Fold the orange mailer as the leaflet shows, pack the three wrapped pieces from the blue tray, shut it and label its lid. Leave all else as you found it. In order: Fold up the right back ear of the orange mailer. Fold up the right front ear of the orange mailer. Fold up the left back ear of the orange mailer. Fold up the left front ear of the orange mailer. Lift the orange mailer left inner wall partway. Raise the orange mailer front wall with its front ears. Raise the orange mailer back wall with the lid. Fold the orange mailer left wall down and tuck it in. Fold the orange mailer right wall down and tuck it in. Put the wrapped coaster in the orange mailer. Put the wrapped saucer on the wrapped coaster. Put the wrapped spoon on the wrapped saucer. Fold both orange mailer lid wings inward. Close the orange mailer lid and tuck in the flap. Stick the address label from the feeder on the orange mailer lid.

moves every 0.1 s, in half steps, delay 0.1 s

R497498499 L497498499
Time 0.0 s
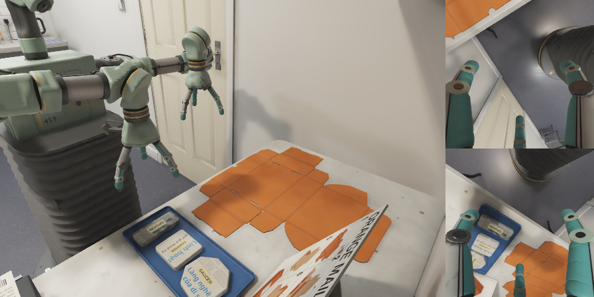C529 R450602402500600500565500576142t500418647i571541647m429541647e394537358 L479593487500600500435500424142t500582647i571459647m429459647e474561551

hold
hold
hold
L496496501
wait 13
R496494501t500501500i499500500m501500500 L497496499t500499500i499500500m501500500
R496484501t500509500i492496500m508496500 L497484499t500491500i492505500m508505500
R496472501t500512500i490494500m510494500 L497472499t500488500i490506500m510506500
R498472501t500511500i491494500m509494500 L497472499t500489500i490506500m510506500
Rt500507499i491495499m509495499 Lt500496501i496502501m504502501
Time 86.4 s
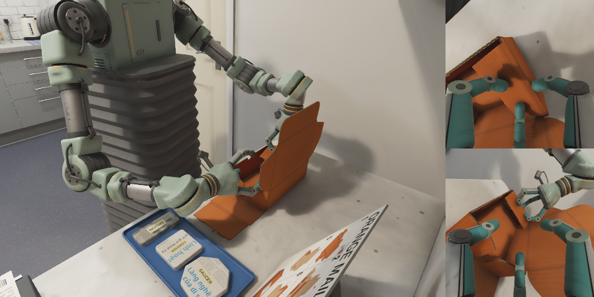C529 R519611414568519571569450448078t500453647i541524647m459524647e414599395 L554620449496600495568507573043t500530632i525485632m475485632e526572514

L500566500508500493500m499500501
L503550501t500497499i496504499m505504498
L503532501t500491496i488509493m513509493e486516492
Lt500487494i483511489m518511489
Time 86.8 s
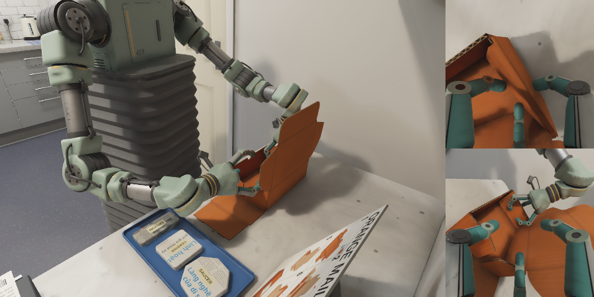C529 R519611414568519571569450448078t500453646i541524647m459524647e414599395 L554629449500600499568501574044t500531632i525484633m475484632e523575511

Rt500499501 Lt500491497i489507494m510507494
Rt500498501 Lt500492498i497503500m503503500
Lt500495500i503501504m497501504
Rm456497488 Lt500496500i505500504m495500504
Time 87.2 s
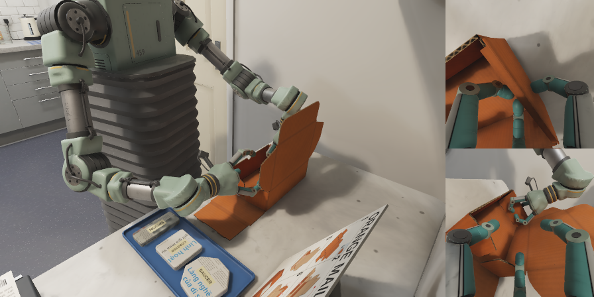C529 R519611414568519571569450448079t500453647i541524647m459524647e414599395 L554631449501600500568499574023t500527631i513490626m488490626e523576511

Lt500498500i506499504m494499504
Rm456497489 Lt500497500
L499508498t500490496i494505496m506505496
Lt500481490i482511486m518511486
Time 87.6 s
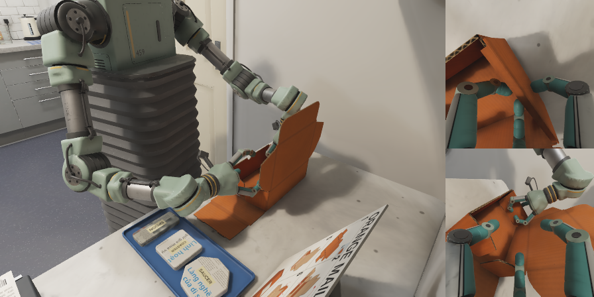C529 R519611414568519571569450448079t500453647i541524647m459523647e414599395 L554631449501600500568499574029t500527631i517489630m483489630e523576511

Rm457497489 L502506499t500476485i477515478m523515478
L503506501i483513483m518514483
Rm457497490 L502504499498500505500t500473484i484513487m517514486
L499502498494500507500
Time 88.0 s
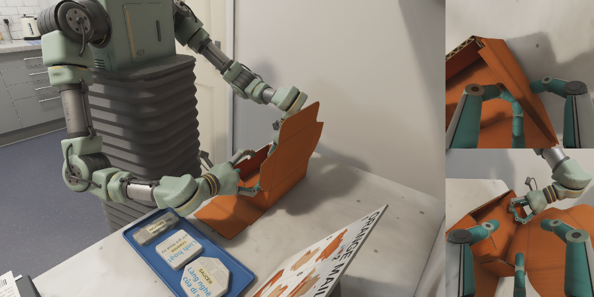C529 R519611414568519571569450448079t500452647i541524647m459523647e414599395 L555631450501600500568499574013t500524631i507494623m493493624e523576511

L499500496491500510500t500475484i482511487m519511486
Rm461496490 L499500498491502510500t500477485i480511484m520511483
Rt500497500m462496491 L499502498491502510500t500476483i480512481m521512481
Rm463495491 L499502498491502510500i479512479m521512479
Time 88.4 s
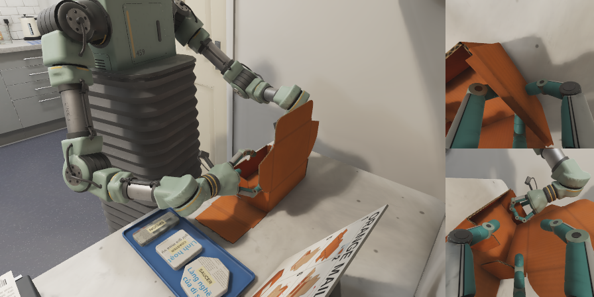C529 R520611414568519571569450448081t500454647i541524647m455524647e414599395 L555630450498600497567504574006t500518631i506496626m493496627e523576512

Rm464495491 L499504496491500510500t500476481i480512480m521512478
Rt500496500 L499504496493500509500
Rm465494492 L497504497496500506500
Rm466494492 L496506495502502499500i480513479
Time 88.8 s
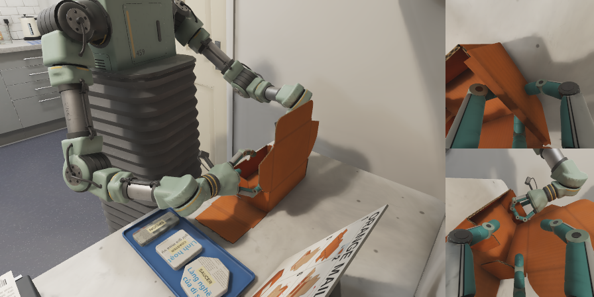C529 R520611414568519571569450448081t500454647i541524647m455524647e414599395 L555630450494600493567509574006t500517632i506495627m494495628e523576514

Rm467494492 L496506495509502495500
Rm467494493 L496508495513502489500
Rt500496500m468494493 L496508495512502491500
Rm469493493
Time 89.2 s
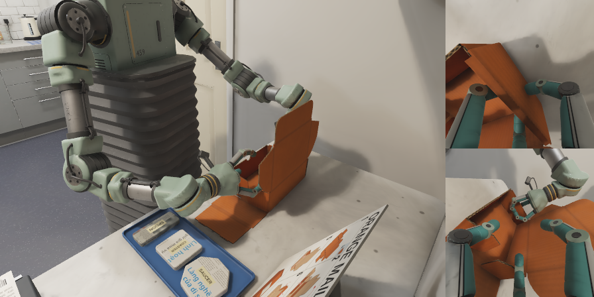C529 R520611414568519571569450448080t500453647i541524647m456524647e414599395 L555630450496600496567506574005t500517632i506495627m494496628e523576513

hold
Rt500495500m469493494 Lt500476480
Rm470493494 Lm521512478
hold
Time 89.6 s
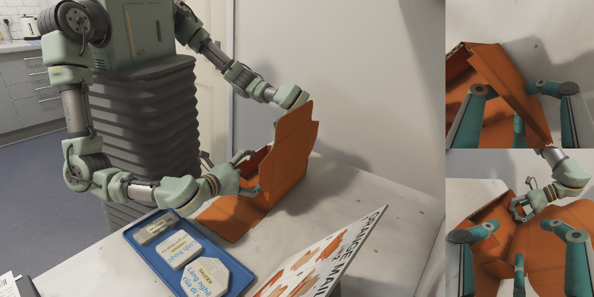C529 R520611413568519571569450447080t500453647i541524647m457524647e414599395 L555630450499600499568501574005t500517633i506496627m494496628e523576512

Rt500492499i502501500m468495494 Lt500477480i481512480m520512480
R497526503t500484499i508505500m462500492 L499510496502500499500t500480484i484510485m516510485
R500516506t500482499m460501491 Lt500483487i488508490m513508490
R502504510t500482499i506503500 L499514498t500486490i492505494m509505493
R504492511t500486499m462502490 L499516498502502499500t500488492i494504496m506504495
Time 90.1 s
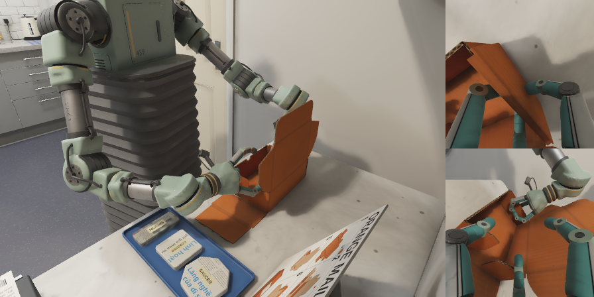C529 R520610414568519571569451447095t500443646i548528647m451525647e414599395 L555630450500600499567500574005t500517632i506496627m494496628e523576512

R504472511t500492499 L497518499t500490494i496503497m505504496
R502454512t500503501e501496491 L497516499t500491496m504504497
R499454509t500509501m480497492 Lt500493497i497504498m503504497
Rt500509501m492498496 L496512501501500502500i498504499m503504498
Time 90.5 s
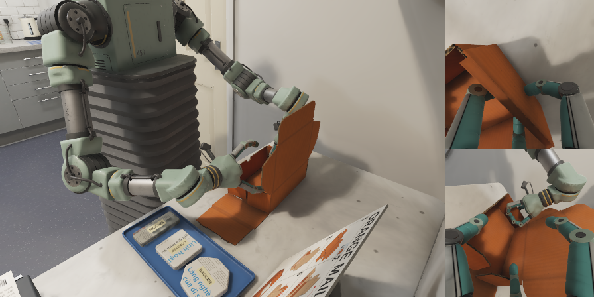C529 R521605416567520572571453447119t500435646i549528647m423526641e414598394 L555631449501600500568499574006t500516630i506494628m494494628e523576512

Rm504497501 Li498503499m502503498
Rm520499506 Lt500494498i499503499
Rm526501507
Rm522502505
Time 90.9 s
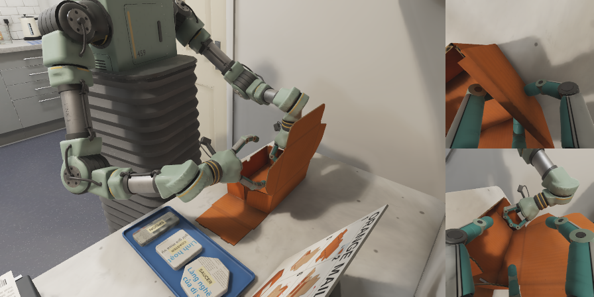C529 R521602416567519572571455446109t500442646i549528647m430524643e414598393 L556632449501600500568499574006t500516630i506494628m493494628e523576512

Rm514502503 Lm502503499
Rm508503501
hold
hold
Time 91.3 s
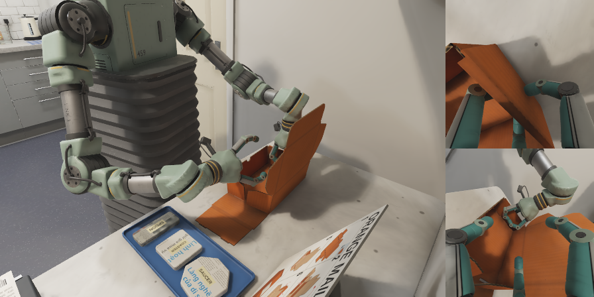C529 R521602416567519572571455446099t500442647i549528647m449528647e414598393 L556632449501600500568499574006t500516630i506494628m493494628e523576512

hold
R499498524485506512500t500501500i498499500m502499500
R498498550471514524500t500510500i496498500m509495500
R498496578457522538500m505497500e503500503
R498496595446528544500i496498500m504497500e535510534
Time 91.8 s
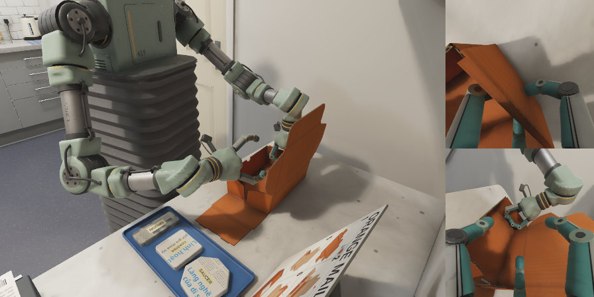C529 R521603419567526570572456447094t500445647i548527647m453527647e413598392 L556632449501600500568499574006t500516630i506494628m493494628e523576512

R502494604440532551500t500501500i496498500m503498500e575512557
R505494607435538555500t500501500i496498500e615508571
R513502606437540552500t500505499i493496499m507496499e641498587
R521514603440538549500t500501500i499499500m501500500e646492606
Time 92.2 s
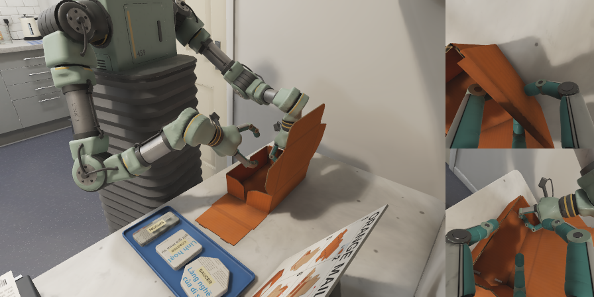C529 R520604434563561548577460450082t500452647i543525647m458524647e421599399 L555632449501600500568500574006t500516630i506494628m493494629e523576512

R533536592454530535500i500499500e614490602
R543558578e574492581
R552564562
R554560552i500501500
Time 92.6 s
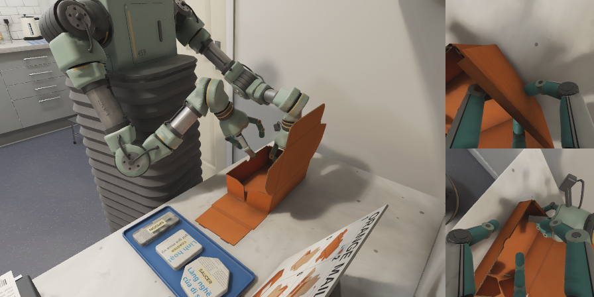C529 R525609448553583519577463447078t500453647i541523647m459524646e439598414 L555632449501600500568500574006t500516630i506494628m493494629e523576512

R547548538
R535540525
R517534511
R505530502
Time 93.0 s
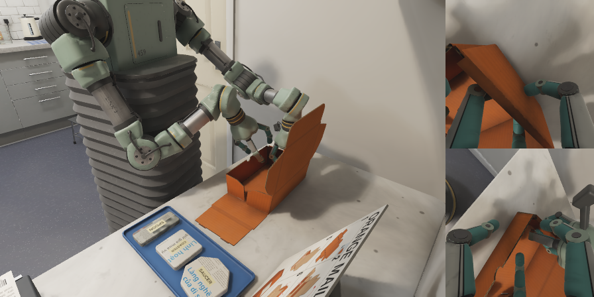C529 R532618455552584516576463447079t500453647i541524647m459524646e444598419 L555632449501600500568500574006t500516630i506494628m493494629e523576512

R495528493
R489528489
R486530486i499499500
R485532484i496497501
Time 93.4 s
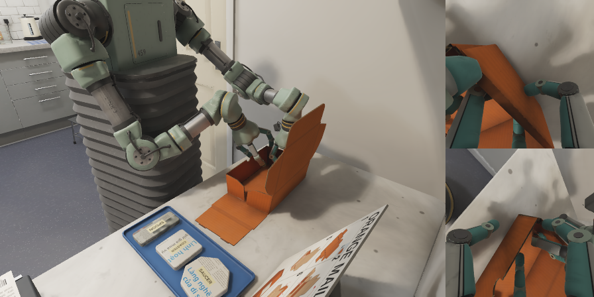C529 R533622455553583517576462447081t500453647i544526646m459524646e442598418 L555632449501600500568500574006t500516630i506494628m493494629e523576512

R485536482i493495501
R482538481i489493502
R485536484i484491502
R489532487i479488502
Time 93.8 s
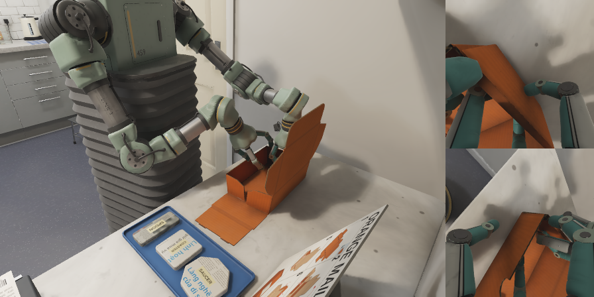C529 R532624454555582518575461447089t500453647i555531645m459524646e439599416 L555632449501600500568500574006t500516630i506494628m493494629e523576511

Ri474485501 Lt500495499m502503498
Ri470483501
Ri467482500
Ri464480499 Lt500495498
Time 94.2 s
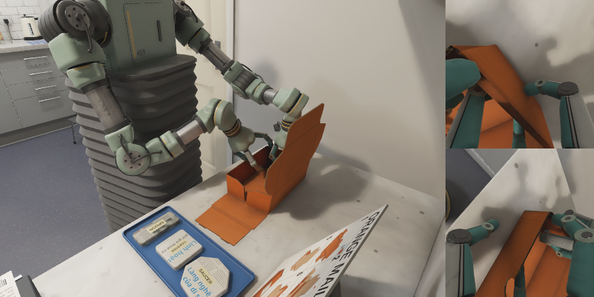C529 R531625453556581519575461447091t500453647i558533645m459524646e437600415 L555632449501600500568500574007t500516630i506494628m493494629e523576511

Ri461478498
Ri459477496
Ri457476495
Ri455475493
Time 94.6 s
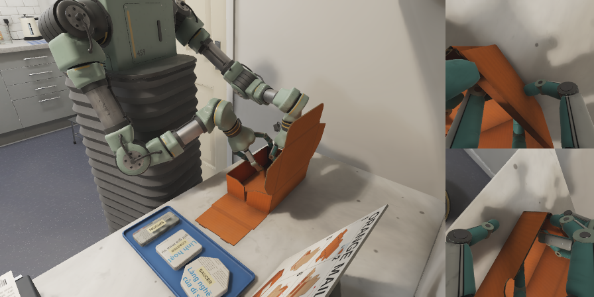C529 R531625453556580519575460447090t500453647i555532646m459524646e437600415 L555632449500600500568500574007t500516630i506493628m493494629e523576511

Ri454474492
Ri454474491 Lt500497499i500502499m501502499
Ri454474490 Lt500499500i500501500m500501500
Ri454473489 Lt500501500i501499500m499500500
Ri454473488 Lt500503500i502499500m498499500
Lt500504500i503498500m497498500
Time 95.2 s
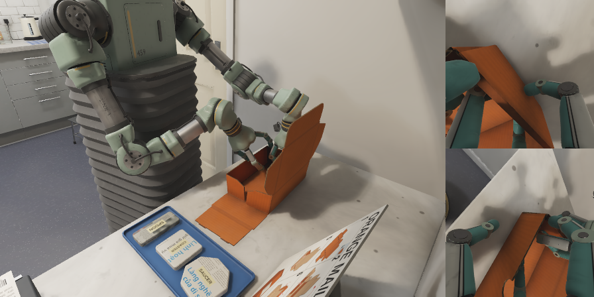C529 R531624454557580519575460447088t500453647i552531646m459524646e437600415 L555632449500600500568500574008t500516631i506493628m492494629e522576511

Lt500505501i507496501m493496501
Lt500512502i515493503m486493503
Lt500509501i515494503m486493502
Lt500506501i511496503m490495502
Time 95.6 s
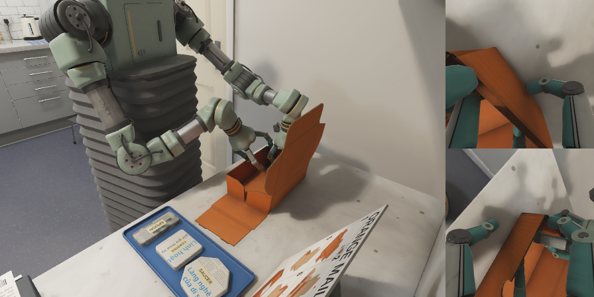C529 R532624454557580519574460447086t500453647i550530646m459524646e438599415 L555633450500600500568500574024t500524632i514489630m485490630e522576512

Li506498501
Ri459473489 Li503499501m497499501
hold
L499494498
